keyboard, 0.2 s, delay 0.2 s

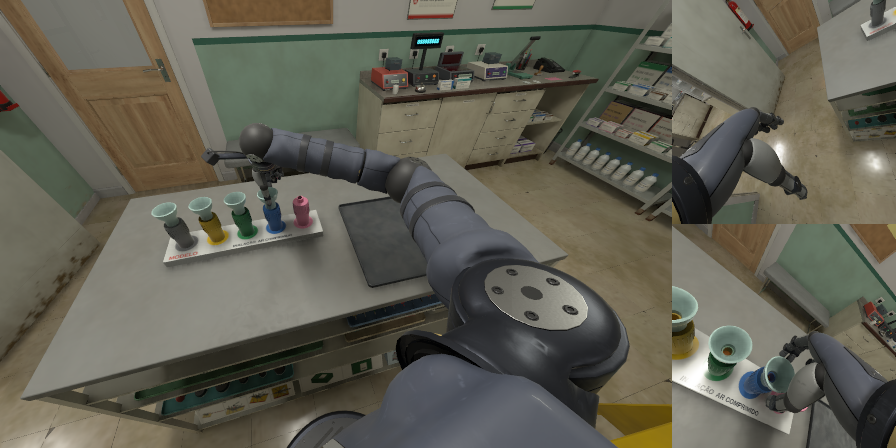R -196 411 544, 0 100 0, -26 0 96, 63, tips 15 5 125, 24 84 126, 7 83 126, -10 40 66, -21 39 59. L -579 284 -183, 0 100 0, 65 0 -76, 96, tips 15 12 123, 21 -106 124, 4 -106 125, -13 -107 122, -28 -104 102. Base. Head -41 45. Camera 579, 0 70 71, 100 0 0

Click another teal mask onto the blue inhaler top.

R> r1 x9 thumb 0 1 0 index 0 -2 0 middle 0 5 -1
